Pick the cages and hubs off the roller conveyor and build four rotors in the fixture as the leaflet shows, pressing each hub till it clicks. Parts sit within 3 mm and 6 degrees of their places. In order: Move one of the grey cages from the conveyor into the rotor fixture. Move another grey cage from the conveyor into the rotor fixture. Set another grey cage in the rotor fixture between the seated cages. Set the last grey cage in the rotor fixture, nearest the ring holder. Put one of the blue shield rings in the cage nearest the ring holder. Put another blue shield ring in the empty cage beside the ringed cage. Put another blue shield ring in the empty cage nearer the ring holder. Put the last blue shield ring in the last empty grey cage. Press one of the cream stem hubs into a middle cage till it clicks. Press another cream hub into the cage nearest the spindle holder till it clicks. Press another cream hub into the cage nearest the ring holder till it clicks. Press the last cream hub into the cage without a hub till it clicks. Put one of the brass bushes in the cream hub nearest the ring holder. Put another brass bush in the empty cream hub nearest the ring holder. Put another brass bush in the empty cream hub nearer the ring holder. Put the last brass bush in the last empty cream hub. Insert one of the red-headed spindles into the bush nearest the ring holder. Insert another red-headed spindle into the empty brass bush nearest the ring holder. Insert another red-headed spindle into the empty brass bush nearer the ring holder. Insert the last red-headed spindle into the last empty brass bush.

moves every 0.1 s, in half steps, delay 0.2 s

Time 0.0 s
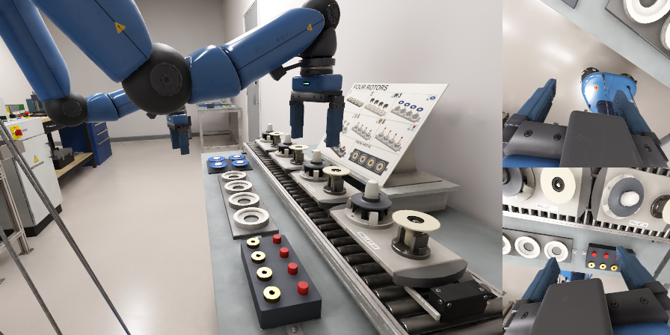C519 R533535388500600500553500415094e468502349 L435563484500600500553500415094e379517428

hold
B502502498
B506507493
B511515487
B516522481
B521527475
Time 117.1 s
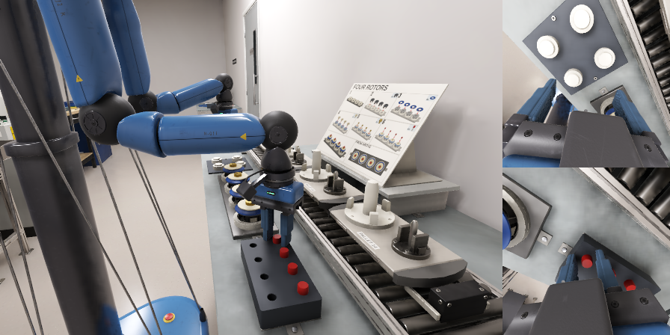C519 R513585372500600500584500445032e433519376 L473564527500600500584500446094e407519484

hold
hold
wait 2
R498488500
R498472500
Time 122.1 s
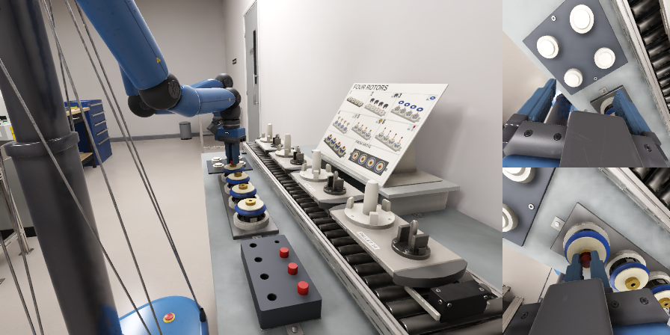C519 R482577487500600500584500445017e446507417 L473564527500600500584500446094e407519484

hold
hold
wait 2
R498486500
R500472496
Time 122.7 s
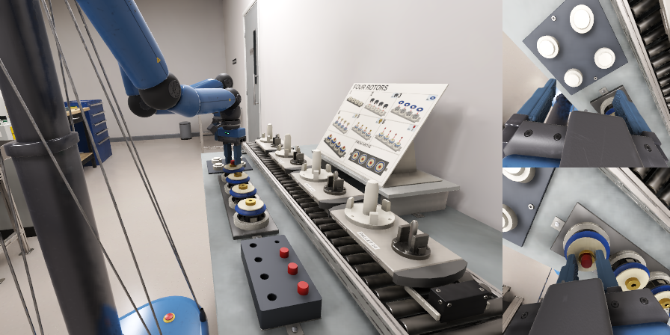C519 R482577487500600500584500445032e446507417 L473564527500600500584500446094e407519484

R505460478
R512456455
R518472427
R523490405500500500500
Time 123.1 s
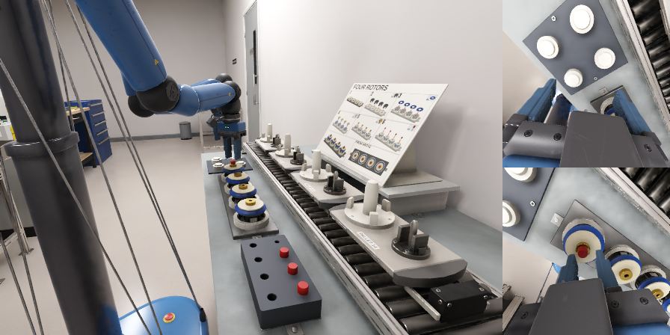C519 R482571486500600500584500446032e445508415 L473564527500600500584500446094e407519484

R526500394
R526504392
R526504392
R526504392
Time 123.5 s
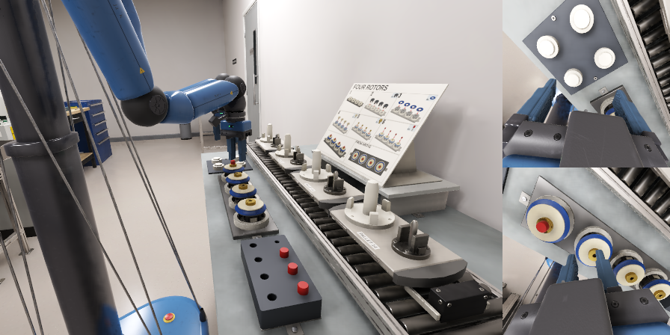C519 R488567464500600501584500446032e442514401 L473564527500600500584500446094e407519484

R526506394
R526506394
R528504392
R528504392
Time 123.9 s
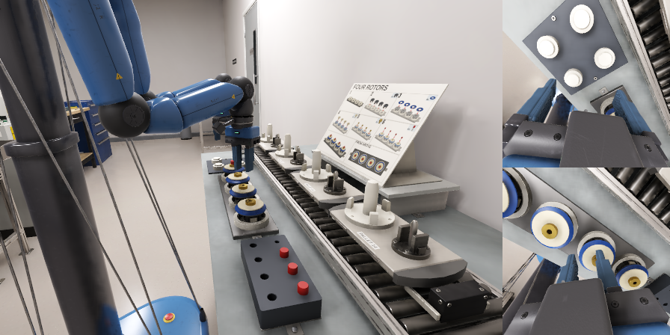C519 R494568440500600501584500446032e436518387 L473564527500600500584500446094e407519484

R526504394
R526504394
R528504392
R528504392
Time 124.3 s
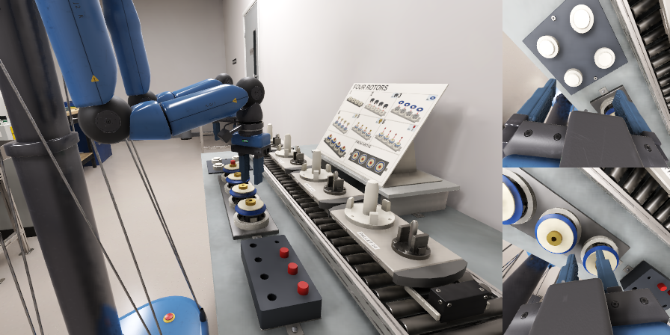C519 R500569416500600501584501446032e431519380 L473564527500600500584500446094e407519484

R526504394
R526506394
R528506392
R528504392
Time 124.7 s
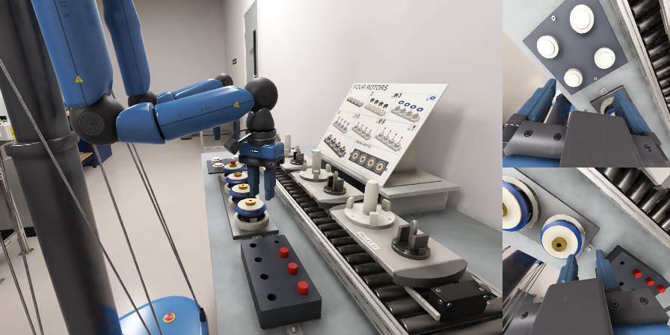C519 R507570393500600501584500446032e428519377 L473564527500600500584500446094e407519484

R526506396
R525512404
R520520425
R515526447
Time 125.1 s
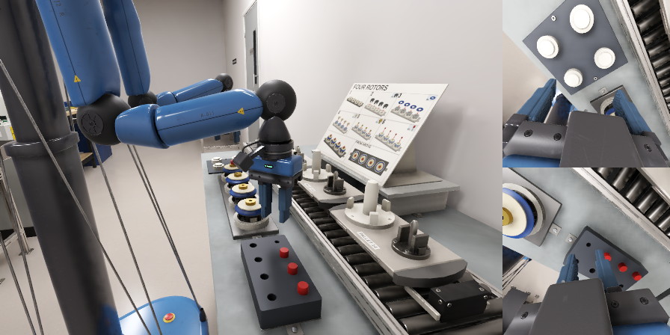C519 R513571370500600501584501446032e432519376 L473564527500600500584500446094e407519484

R508524469
R503518488
R500510496
hold
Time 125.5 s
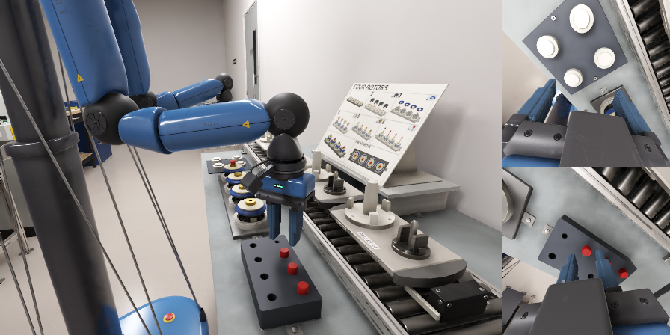C519 R515576360500600500584500446032e437518374 L473564527500600500584500446094e407519484

hold
hold
R500510502
R500518502
R500524502
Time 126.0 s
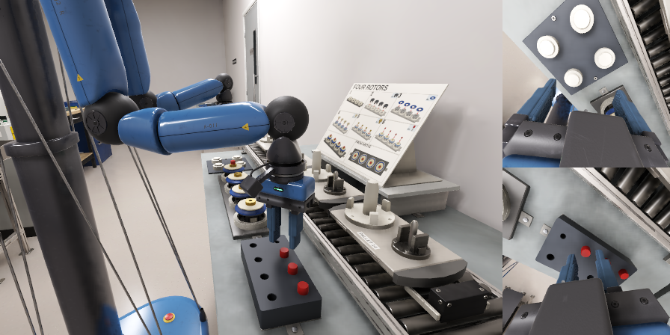C519 R515577360500600500584500446032e437518374 L473564527500600500584500446094e407519484

R500528502
R500522502
R500512500
R500506500
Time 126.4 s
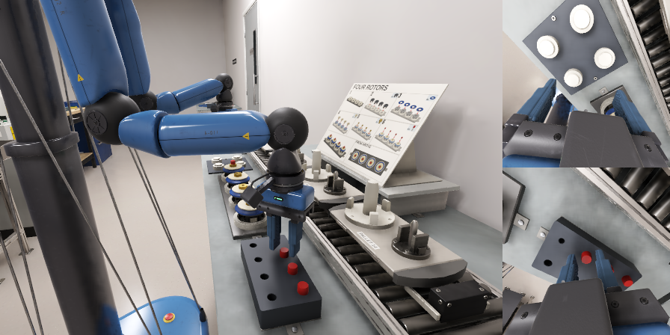C519 R515583360500600500584500446032e437518374 L473564527500600500584500446094e407519484

hold
hold
R500498500500500500469
hold
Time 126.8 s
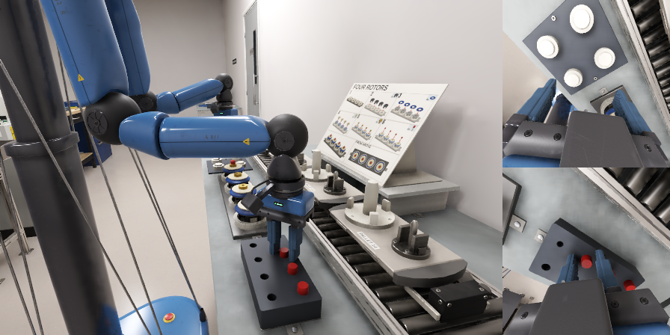C519 R516584360500600500584500446032e437518374 L473564527500600500584500446094e407519484

hold
hold
hold
hold
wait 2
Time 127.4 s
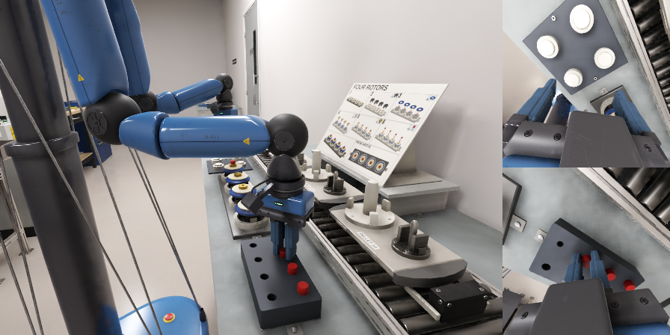C519 R516584360500600500584500446017e437518374 L473564527500600500584500446094e407519484

R500486500
R500470500
R500448500
R498432500
R496434508
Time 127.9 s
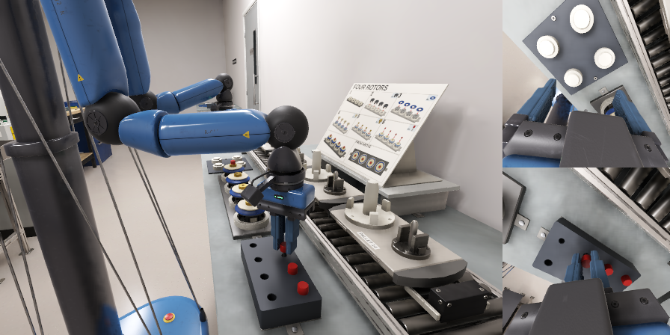C519 R516580360500600500584500446017e437518374 L473564527500600500584500446094e407519484

R493446524
R487460553
R478474579
R475488596
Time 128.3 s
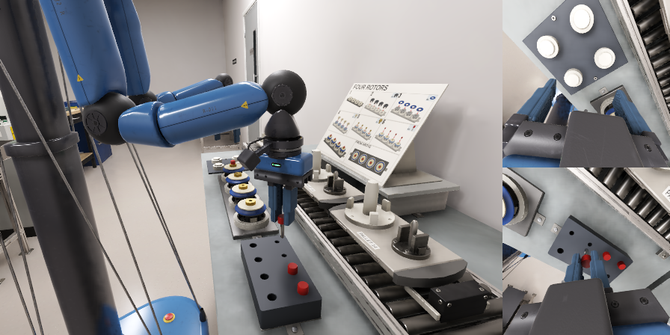C519 R514566364501600500584499445017e436518375 L473564527500600500584500446094e407519484

R472496604
R472498606
R474500606
R474500604
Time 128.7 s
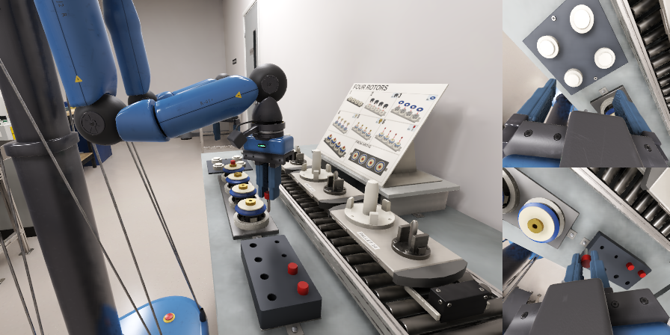C519 R508564386500600499584499446017e431519377 L473564527500600500584500446094e407519484

R474500604
R474500606
R474498606
R472498606
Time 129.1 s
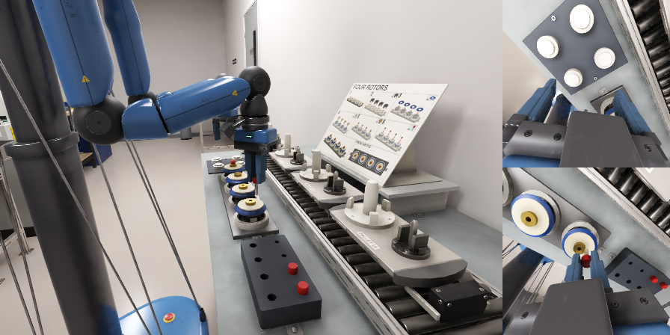C519 R502564409500600499584499446017e429519378 L473564527500600500584500446094e407519484

R472500606
R474500608
R474500606
R476500601
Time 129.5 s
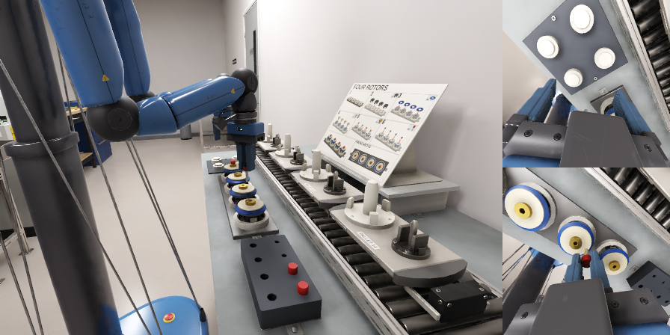C519 R496563429500600499584499446017e433518382 L473564527500600500584500446094e407519484

R477500595
R480504579
R485508559
R490510539
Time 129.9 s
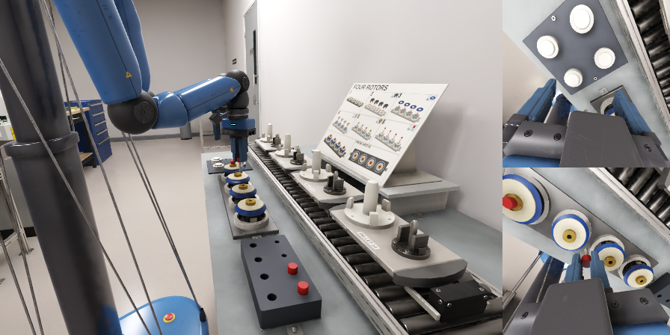C519 R490563451500600499584499445017e438517392 L473564527500600500584500446094e407519484

R495512518
R498508506
hold
hold
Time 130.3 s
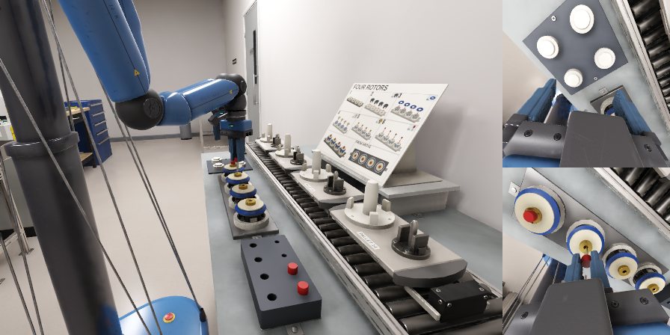C519 R488566461500600500584500446017e440515397 L473564527500600500584500446094e407519484

R498506500
R498512500
R498520500
R500524500
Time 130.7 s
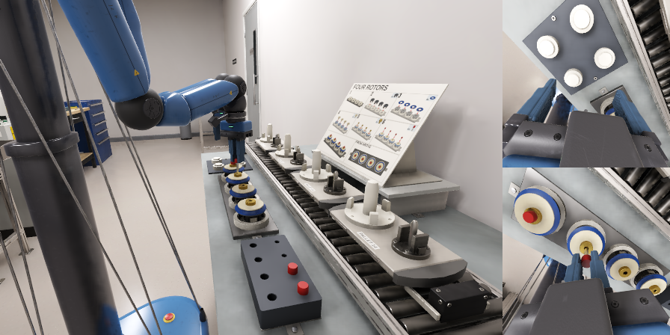C519 R488567461500600500584500446017e440515397 L473564527500600500584500446094e407519484

R500524498
R500524498
R500522500
R500520500
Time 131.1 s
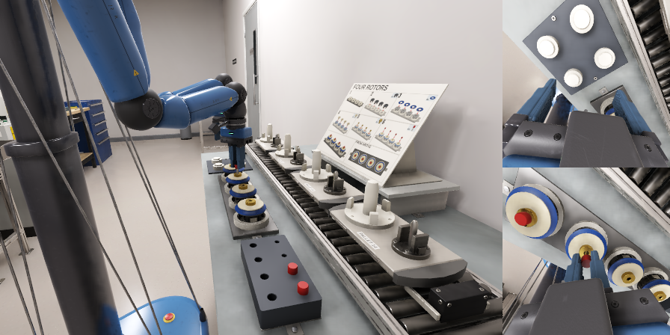C519 R488572461500600500584500446017e440515397 L473564527500600500584500446094e407519484

R500512500
R500506500500500500515
R500502500
hold
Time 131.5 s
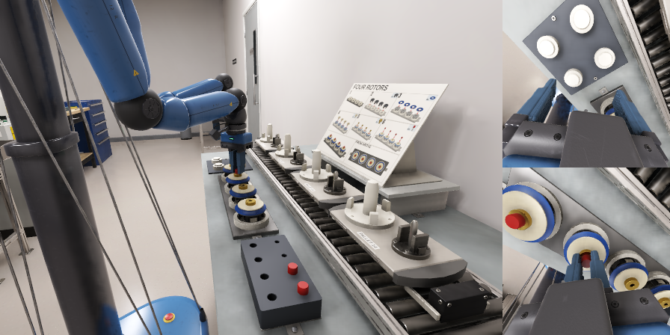C519 R488576461500600500584500446017e440515397 L473564527500600500584500446094e407519484

R500500500
hold
hold
hold
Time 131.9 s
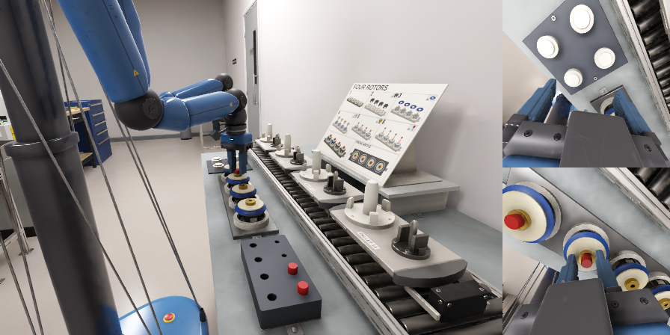C519 R488576461500600500584500446032e440515397 L473564527500600500584500446094e407519484

hold
R500486500
R500472496
R505462482
R510458459
R516470431
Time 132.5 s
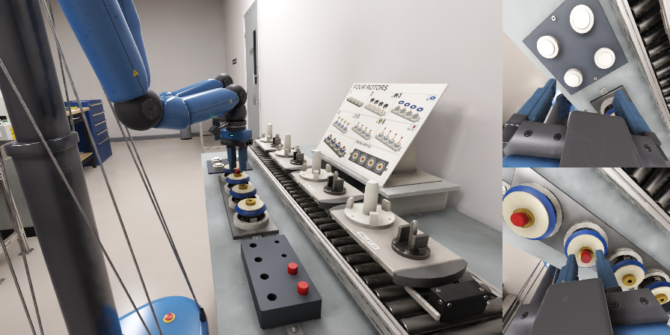C519 R488572460500600500584500446032e440516396 L473564527500600500584500446094e407519484

R523490409
R526500396
R526504396
R526504396
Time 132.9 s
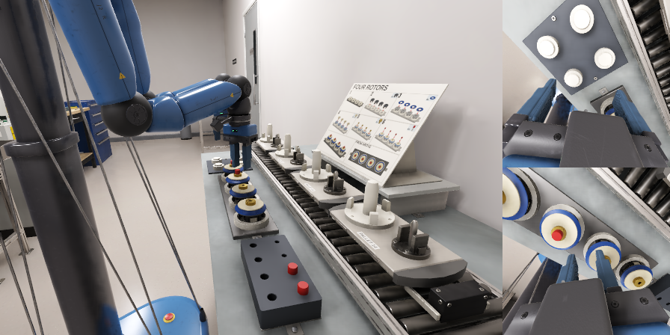C519 R492567443500600500584500446032e437517389 L473564527500600500584500446094e407519484

R526504396
R526504398
R526506396
R526506396
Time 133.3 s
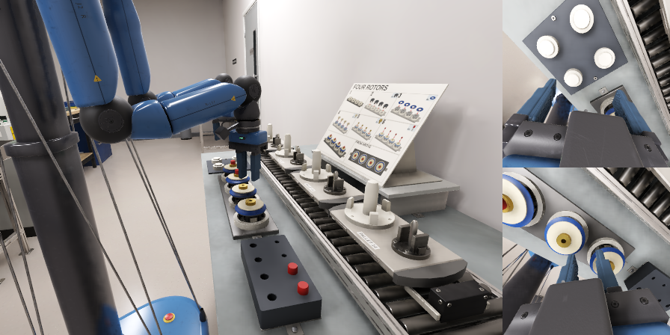C519 R499568420500600501584501446032e431519380 L473564527500600500584500446094e407519484

R528504396
R528504396
R526504396
R528504396
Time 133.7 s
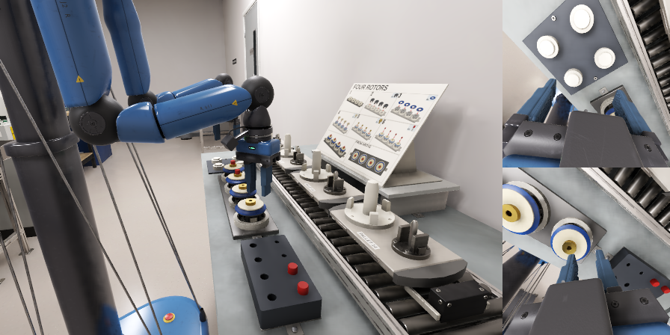C519 R504569400500600501584501446032e428519377 L473564527500600500584500446094e407519484

R528506396
R528506394
R528504396
R527508400
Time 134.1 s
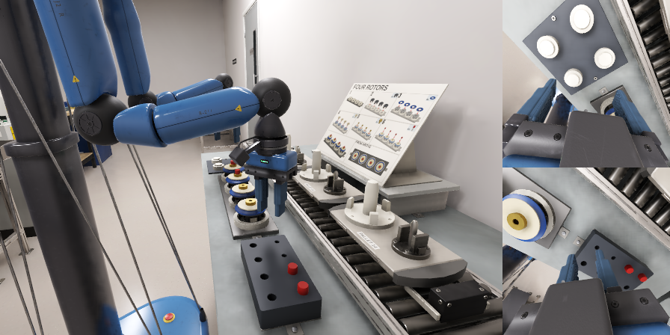C519 R511570374500600501584500446032e431519376 L473564527500600500584500446094e407519484

R523512409
R520520427
R515526449
R508524471
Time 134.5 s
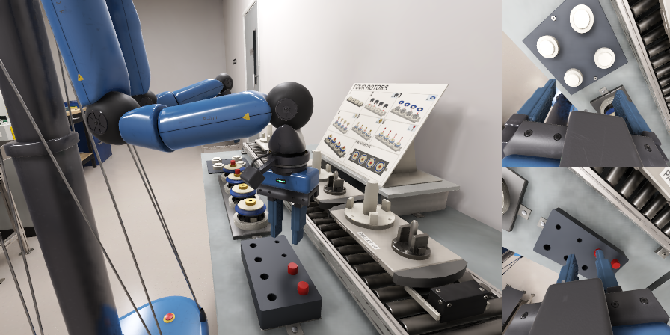C519 R516572355500600501584500445032e438518373 L473564527500600500584500446094e407519484

R503518490
R500510498500500500500
hold
hold
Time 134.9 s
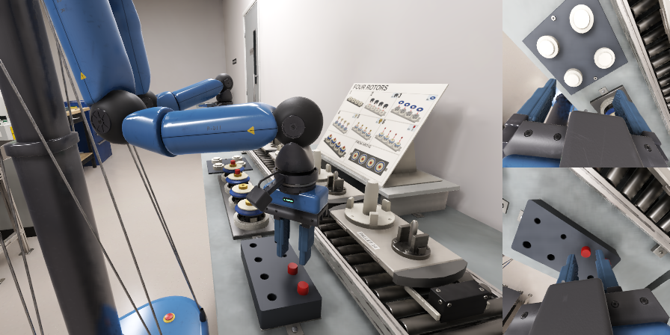C519 R518577348500600500584500446032e442517371 L473564527500600500584500446094e407519484

R500508500
R500518500
R500524500
R500526500
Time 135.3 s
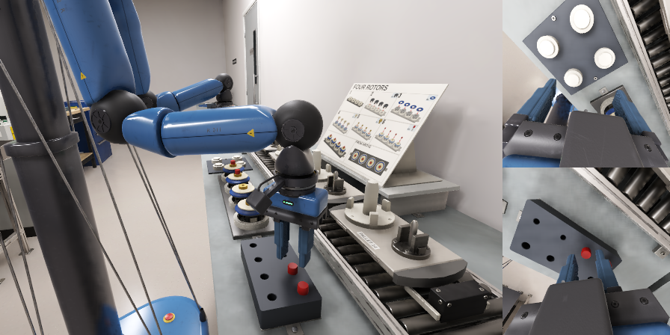C519 R518579348500600500584500446032e442517371 L473564527500600500584500446094e407519484

R500522500
R500514500
hold
hold
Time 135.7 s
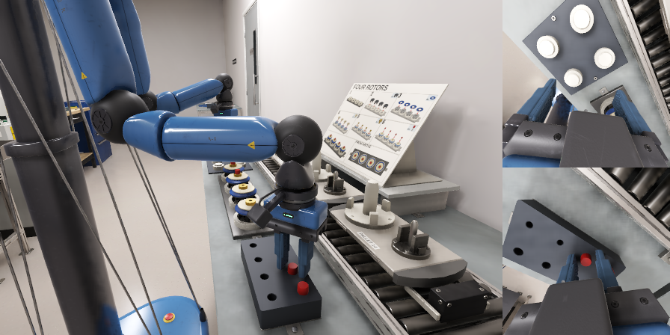C519 R518584348500600500584500446032e442517371 L473564527500600500584500446094e407519484

R500498500500500500469
hold
R500500500
hold
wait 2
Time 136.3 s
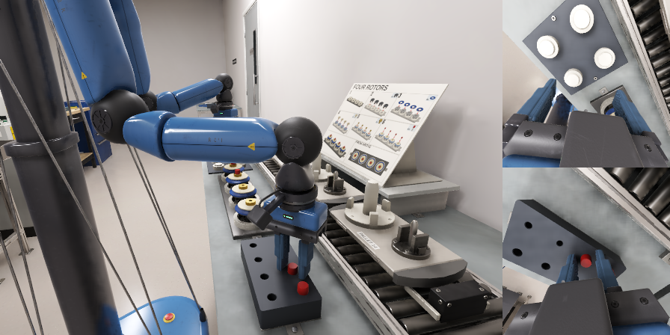C519 R518584348500600500584500446031e442517371 L473564527500600500584500446094e407519484

hold
hold
R500486500
R500470500
R500450500
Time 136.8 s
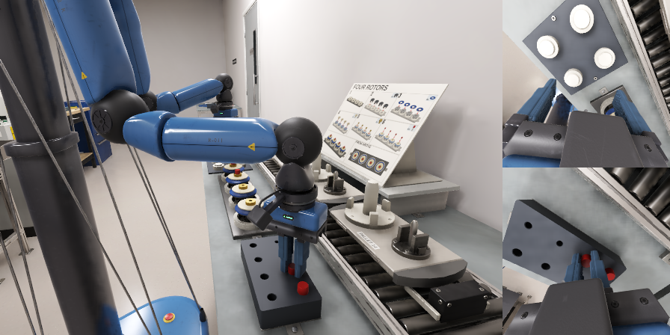C519 R518584348500600500584500446017e442517371 L473564527500600500584500446094e407519484

R498434502
R496434508
R495444520
R487458547
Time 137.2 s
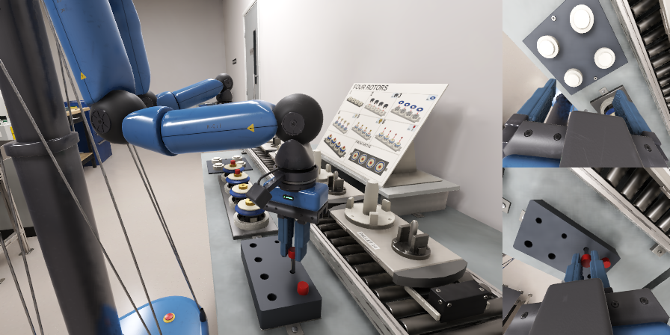C519 R518574348500600500584500446017e441517371 L473564527500600500584500446094e407519484

R480472573
R475486592
R471496600
R472498602
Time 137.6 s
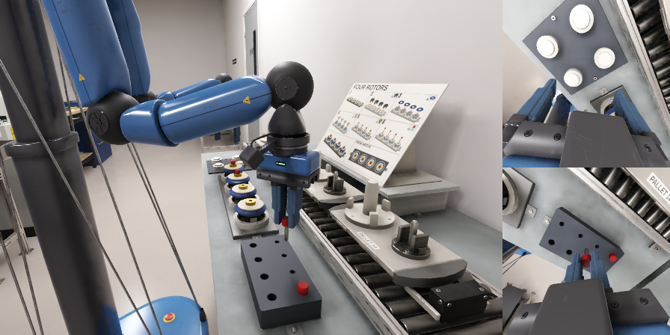C519 R515564358500600500584500446017e438518374 L473564527500600500584500446094e407519484

R472498602
R472500602
R472502602
R472500602500500500500
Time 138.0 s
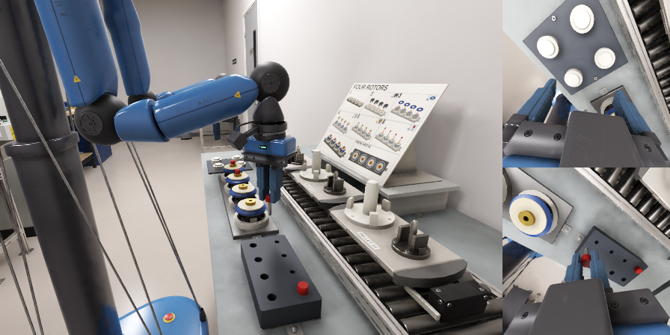C519 R509563381500600500584500446017e430519377 L473564527500600500584500446094e407519484

R472498604
R472498604
R472500602
R473502596
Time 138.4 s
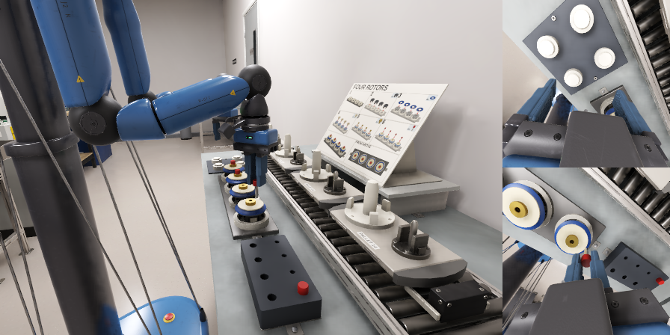C519 R502563403500600499584499446017e428519377 L473564527500600500584500446094e407519484

R477502589
R480504575
R483508557
R490512537
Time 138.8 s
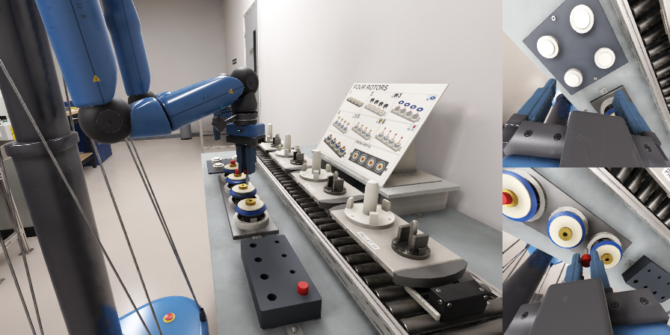C519 R496563424500600499584499446017e431519380 L473564527500600500584500446094e407519484

R495512518
R498508506
hold
hold
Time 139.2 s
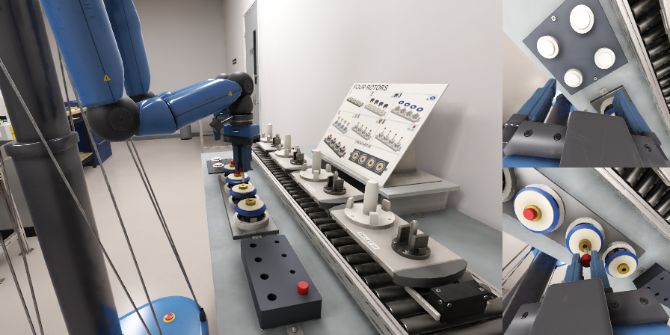C519 R493565433500600499584500446017e433518383 L473564527500600500584500446094e407519484

hold
R500504500
R498512500
R498520500
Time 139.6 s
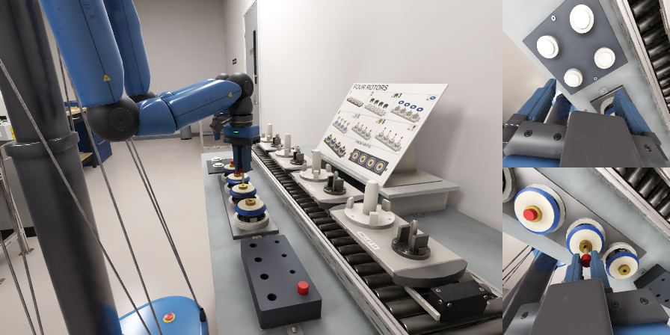C519 R493566433500600500584500446017e433518383 L473564527500600500584500446094e407519484

R498524500
R500526500
R500526500
R500522500
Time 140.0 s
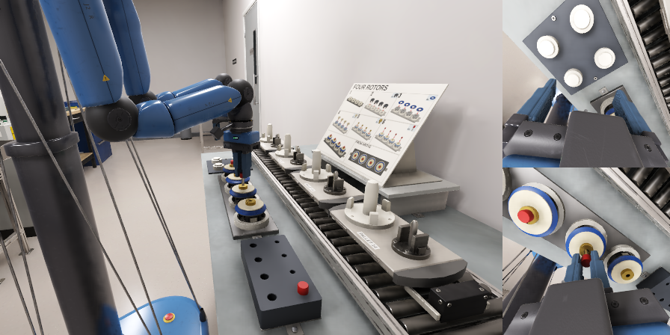C519 R493571433500600499584500446017e432519382 L473564527500600500584500446094e407519484

R498518500
R500514500
R500508498500500500515
R500502500
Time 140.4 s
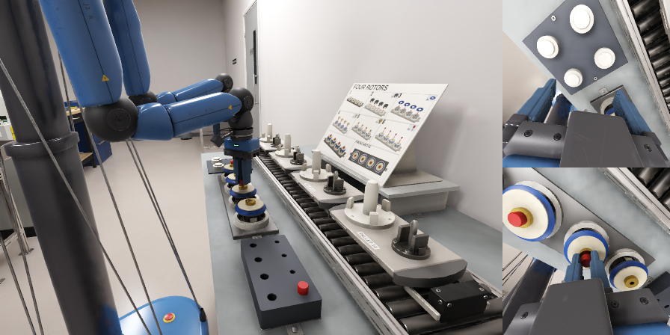C519 R493576434500600499584500446017e432519382 L473564527500600500584500446094e407519484

hold
hold
hold
hold
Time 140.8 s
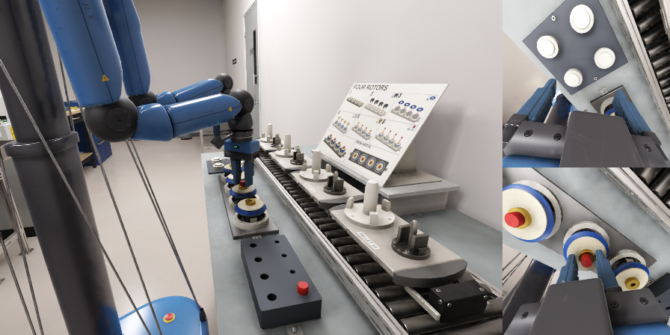C519 R493576433500600499584500446032e432519382 L473564527500600500584500446094e407519484

R500488500
R500474496
R503462482
R510458463
R519470437
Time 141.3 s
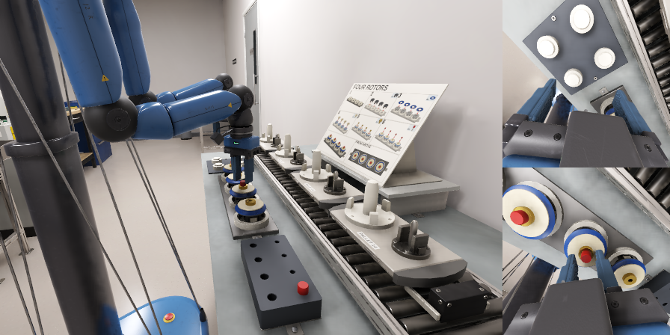C519 R493572433500600500584500446032e432519382 L473564527500600500584500446094e407519484

R523488413
R527498400
R526504398
R526506398
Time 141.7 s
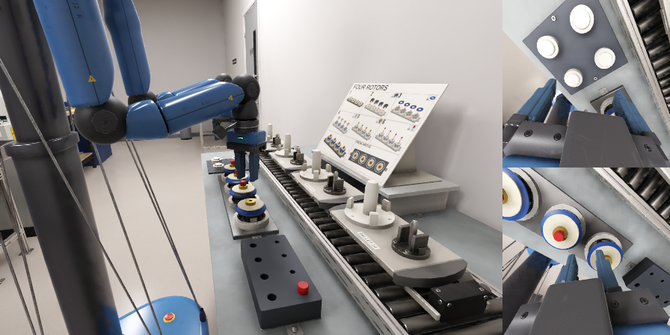C519 R498567417500600500584500446032e429519379 L473564527500600500584500446094e407519484

R527506400
R529504400
R528504398
R528506398
